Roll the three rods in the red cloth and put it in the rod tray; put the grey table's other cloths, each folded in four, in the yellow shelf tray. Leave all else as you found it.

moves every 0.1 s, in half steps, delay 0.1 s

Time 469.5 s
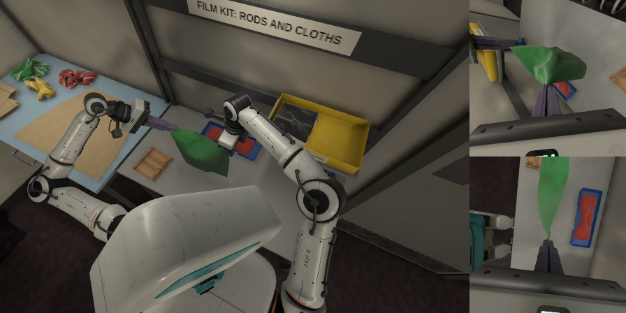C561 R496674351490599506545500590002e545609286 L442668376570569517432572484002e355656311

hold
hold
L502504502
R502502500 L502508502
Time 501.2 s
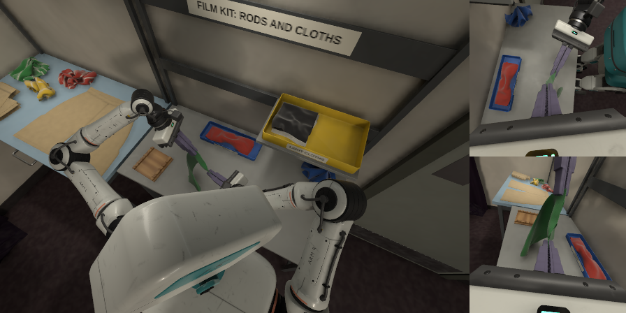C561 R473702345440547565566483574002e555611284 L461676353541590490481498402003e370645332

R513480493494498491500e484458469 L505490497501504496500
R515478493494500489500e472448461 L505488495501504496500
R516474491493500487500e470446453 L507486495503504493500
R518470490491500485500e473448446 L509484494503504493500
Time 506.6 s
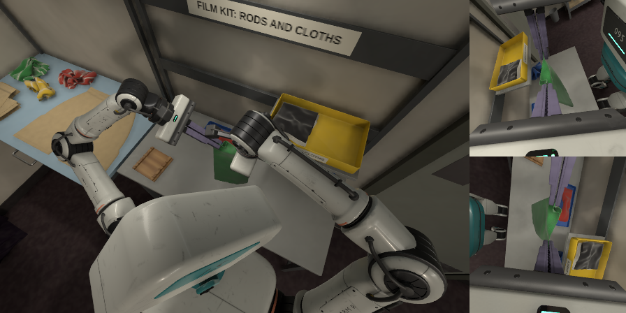C561 R512638326505594535542466584002e563590253 L489639338571570493458534416003e379634337

R547460482507500495500 L546460485507500495500e532462506
R549456482509500494500 L547458482509500494500
R552452484511500494500e522500457 L551454482511500494500
R556450483511500494500e522500457 L553452481513500493500
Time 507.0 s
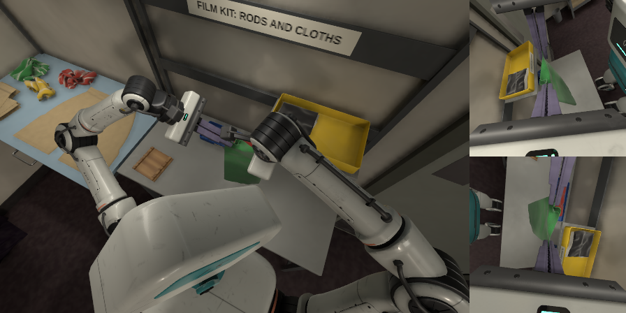C561 R523629323509591541540459582002e569590246 L499630334573568497459541418003e387626339

R555446481511500494500e522502459 L555448481513500493500
R557444480513502493500e520504459 L558446482513500491500
R560440482515502493500e518506460 L560442482515500491500
R560438484515500491500 L560438482516500491500
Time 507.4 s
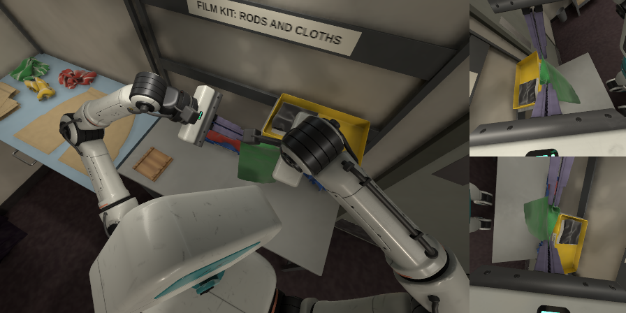C561 R535617318513586549538450578002e574591236 L511619330576564503461550423003e397616339

R560434484516500491500e524512479 L560438482516500491500
R562434484516502491500e525514481 L560438484516500491500
R562438486516502491500e518510476 L562438484518500490500
R561440488516502489500e513508473 L560442486518500490500
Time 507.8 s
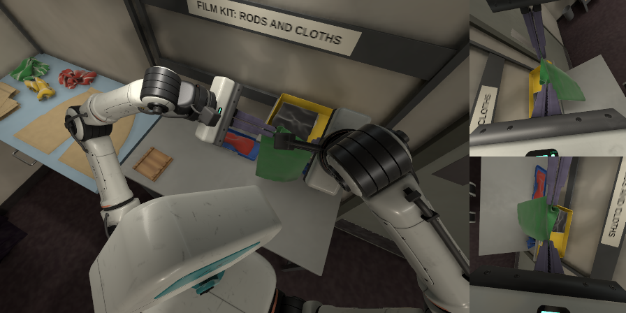C561 R549603315518579559535439571002e579593231 L524605326580559511464561429003e409606335

R561442490516502489500e511508473 L559444488516500491500
R560448494516500491500e514510477 L560450492515500491500
R560454496515500491500e515512481 L562456496515500491500
R565456499515502491500e513512485 L565458499515500491500
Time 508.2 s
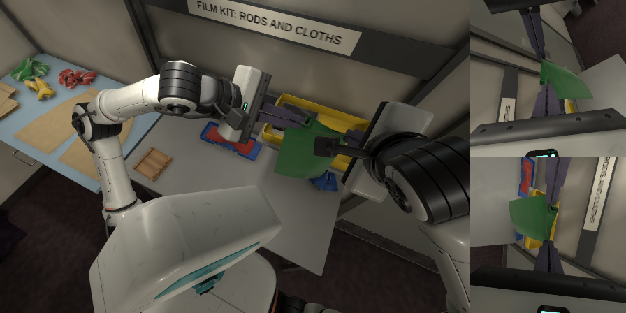C561 R562591312523570567531429563003e582595225 L537593324583552517468571438003e421599330

R568458505515502491500e512512487 L568458503515500491500
R565462511513502493500e513510493 L565464509513500491500
R562468516511502494500e515512505 L562470516513500491500
R553476522509502494500e515514515 L553478522511500494500
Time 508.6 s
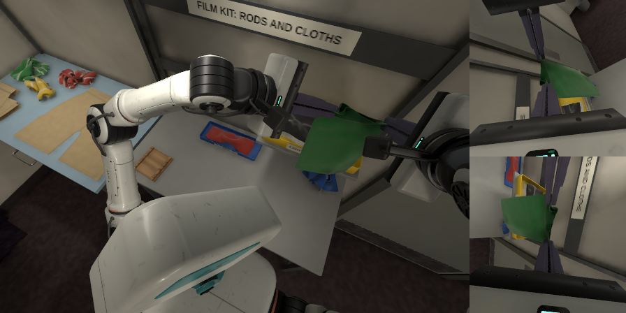C561 R576582313528561574527421555003e584598223 L552584324586546522472579445003e433595325

R544486526507502495500e513514516 L544486526507500496500
R534492528507500496500e511510512 L534492528505498495500
R526498527505500497500e508508509 L526498527505498495500
R522502528e504506509 L522502526504500497500
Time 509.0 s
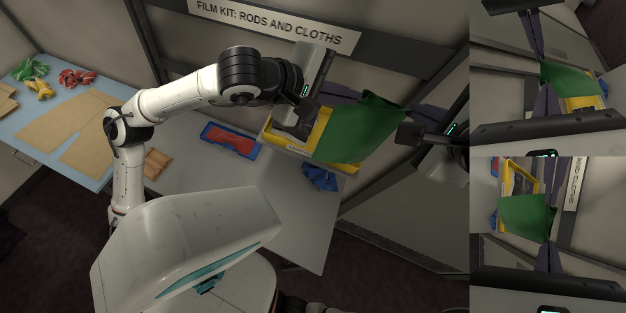C561 R587578318530556577524417551003e587600226 L562581329588541525475583450003e442595323

R518502529504500499500 L520504527
R518504527504500499500 L518504527502500500500
R517506523 L517504523
R512506520502500500500 L514504520502500498500
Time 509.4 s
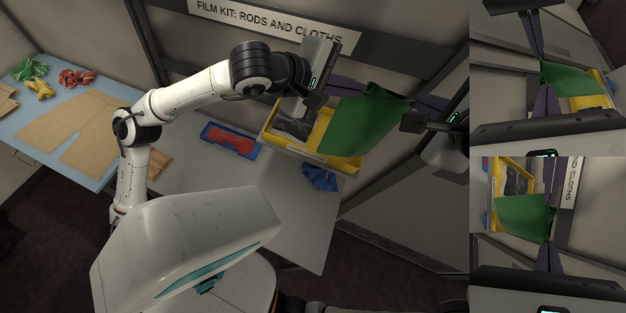C561 R591579324531554578524416549003e588601229 L567582335588540526476584452003e446597324

R510504518 L510504520502500498500
R509504516 L508504519502500500500
R507504517 L509504515
R507504515502500500500 L509506513
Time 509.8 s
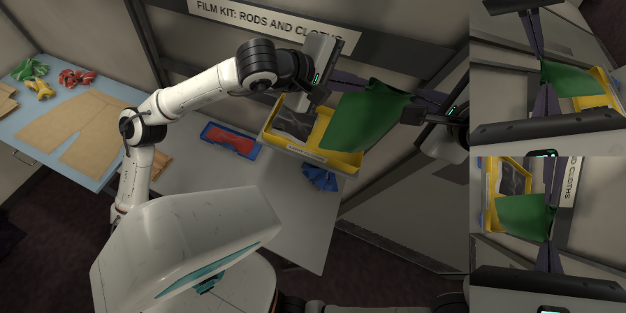C561 R594580329531554579524416548003e589602231 L569583340588539526476585453003e448599325

R506504511 L506506511
R503504505 L504502507
hold
R500500500
